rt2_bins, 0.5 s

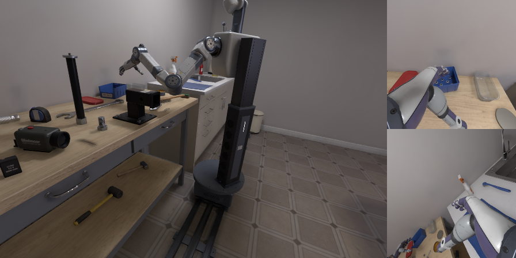R 508 -92 1326, -1 94 -34, 98 -6 -21, 96, tips 15 -12 123, 21 106 124, 4 106 125, -13 107 122, -28 104 102. L 433 596 1054, 49 -35 -80, -57 -82 1, 96, tips 15 24 116, 21 -116 118, 4 -117 118, -13 -120 114, -28 -116 93. Base. Camera -944 962 1229, 76 -52 -39, -54 -84 8

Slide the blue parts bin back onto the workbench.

0 128 128 128 128 128 128 0 128 128 128 128 128 128 128 128 128 128 128 128 128 128 128 164 166 96 176 181 124 0 128 126 128 128 127 128 128 128 128 128 128 128 128 128 128 128 128 128
